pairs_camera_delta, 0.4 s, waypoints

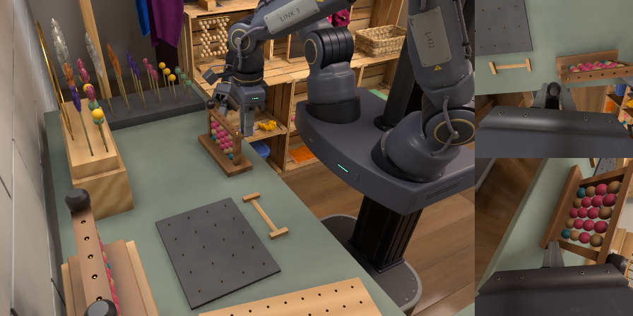R -58 -93 1088, -29 95 -10, -27 -19 -94, 0. L 22 -73 868, -1 80 60, -28 -57 77, 24. Base. Camera 612, 1 -80 -60

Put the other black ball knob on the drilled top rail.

R: position x=-1 y=+4 z=+3 rotation rx=+0.3 ry=+0.2 rz=-0.3 | L: position x=-7 y=-5 z=+6 rotation rx=+0.4 ry=-14.6 rz=-11.2 grip=-10 | base forward=+0 left=+0 turn_left=+0.0
